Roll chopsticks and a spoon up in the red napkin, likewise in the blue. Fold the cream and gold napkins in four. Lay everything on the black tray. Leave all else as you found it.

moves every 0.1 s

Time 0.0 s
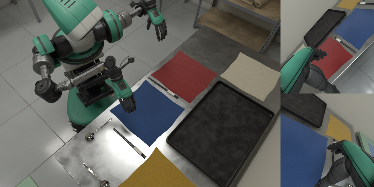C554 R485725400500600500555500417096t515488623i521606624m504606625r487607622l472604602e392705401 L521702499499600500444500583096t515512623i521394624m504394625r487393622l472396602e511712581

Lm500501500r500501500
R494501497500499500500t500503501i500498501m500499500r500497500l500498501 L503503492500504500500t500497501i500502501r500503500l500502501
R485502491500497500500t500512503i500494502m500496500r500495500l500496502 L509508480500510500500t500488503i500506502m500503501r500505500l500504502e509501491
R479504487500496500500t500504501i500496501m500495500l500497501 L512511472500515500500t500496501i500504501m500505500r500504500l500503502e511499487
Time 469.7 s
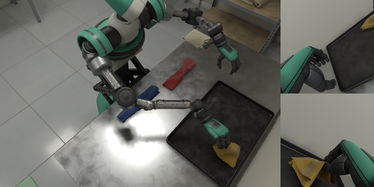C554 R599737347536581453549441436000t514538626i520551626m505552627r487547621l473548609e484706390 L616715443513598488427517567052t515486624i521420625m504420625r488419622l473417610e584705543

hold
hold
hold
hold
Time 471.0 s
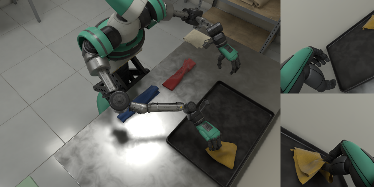C554 R591744348533584457551446433000t514538626i520551626m505552627r487547621l473548609e477707386 L616715443513598488427517567052t515486624i521420625m504420625r488419622l473417610e584705543

R490510496503500502500
R491509495503500503500
R491509495504500503500
R491509495504500503500
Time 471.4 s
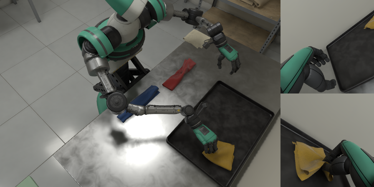C554 R587748346529588462553452430000t514538626i520551626m505552627r487547621l473548609e474708384 L616715443513598488427517567052t515486624i521420625m504420625r488419622l473417610e584705543

R491509495504500503500
R495505497
hold
hold
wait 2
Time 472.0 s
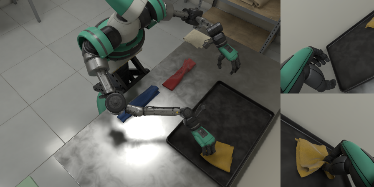C554 R585750345528589464554455429000t514538626i520551626m505552627r487547621l473548609e472708384 L616715443513598488427517567052t515486624i521420625m504420625r488419622l473417610e584705543

R504492501
R508485502
R511481503500499500500e509489500
R513481503499499499500
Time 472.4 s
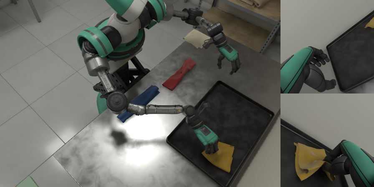C554 R588745345528589464555455430000t514538626i520551626m505552627r487547621l473548609e475706384 L616715443513598488427517567052t515486624i521420625m504420625r488419622l473417610e585705543

R514480503499499499500
R515479503499499499500
R517478503499499499500
R518477504499499499500
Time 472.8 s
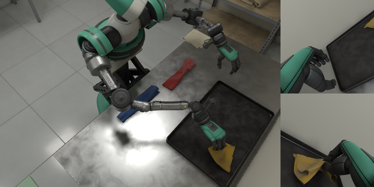C554 R595736346530588463555453431000t514538626i520551626m505552627r487547621l473548609e481702386 L616715443513598488427517567052t515486624i521420625m504420625r488419622l473417610e585705543

R520476504498498499500
R522476504498498499500
R522478505499498499500
R522480506
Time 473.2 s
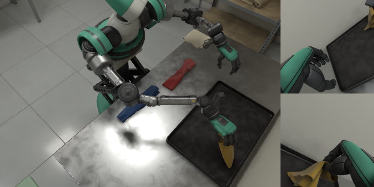C554 R604726348532587462556451434000t514538626i520551626m505552627r487547621l473548609e489698391 L616715443513598488427517567052t515486624i521420625m504420625r488419622l473417610e585705543

R520484506499499499500
R520486507499498499500
R519488508
R519489509500499500500
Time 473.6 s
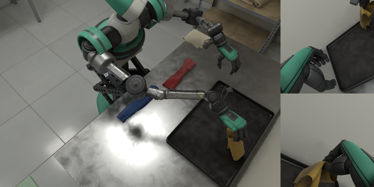C554 R613720351533587463557450435000t514538626i520551626m505552627r487547621l473548609e498693398 L616715443513598488427517567052t515486624i521420625m504420625r488419622l473417610e585705543

R519492509500498500500e521483525
R518493509e520483527
R510494505e513490519
hold
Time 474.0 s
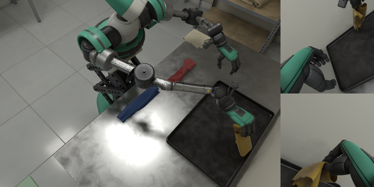C554 R620717355534587463559450436000t514538626i520551626m505552627r487547621l473548609e506687408 L616715443513598488427517566052t515486624i521420625m504420625r488419622l473417610e585705543

hold
hold
hold
hold
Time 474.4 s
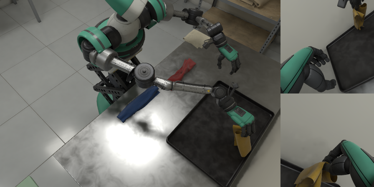C554 R620717354534587463558450436000t514538626i520551626m505552627r487547621l473548609e506687409 L616715443513598488427517567052t515486624i521420625m504420625r488419622l473417610e585705543

hold
hold
hold
hold
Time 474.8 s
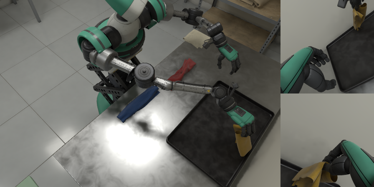C554 R620717354534587463558450436000t514538626i520551626m505552627r487547621l473548609e506687408 L616715443513598488427517567052t515486624i521420625m504420625r488419622l473417610e585705543

hold
hold
hold
hold
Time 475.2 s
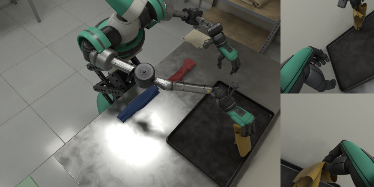C554 R620717354534587463558450436000t514538626i520551626m505552627r487547621l473548609e506687408 L616715443513598488427517567052t515486624i521420625m504420625r488419622l473417610e585705543

hold
hold
hold
hold
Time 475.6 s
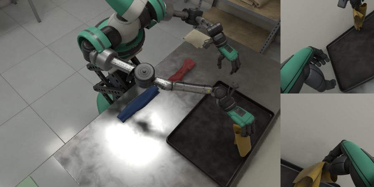C554 R620717354534587463558450436000t514538626i520551626m505552627r487547621l473548609e506687408 L616715443513598488427517567052t515486624i521420625m504420625r488419622l473417610e585705543

hold
hold
hold
hold
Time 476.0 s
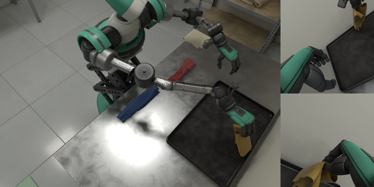C554 R620717354534587463558450436000t514538626i520551626m505552627r487547621l473548609e506687408 L616715443513598488427517567052t515486624i521420625m504420625r488419622l473417610e585705543

R489498503501502501500
R477497505502504502500e474503463
R470497505502504502500e471502463
R469497505503505502500e473501471
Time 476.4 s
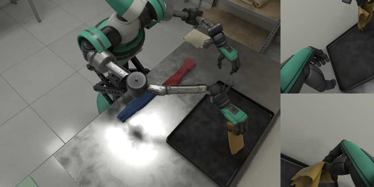C554 R610717356530588463556453432000t514538626i520551626m505552627r487547621l473548609e497688397 L616714443513598488427517567052t515486624i521420625m504420625r488419622l473417610e584705543

R469497506503505502500
R469498507503505503500
R469498507504505503500
R468499506504506503500
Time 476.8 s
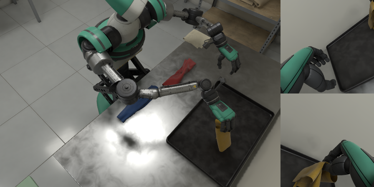C554 R598716359525590465552457427000t514538626i520551626m505552627r487547621l473548609e487689388 L616715443513598488427517567052t515486624i521420625m504420625r488419622l473417610e584705543

R465499506504507503500
R462499508505507503500e478499485
R459499508506508503500e476498486
R457500508506508503500e476499487
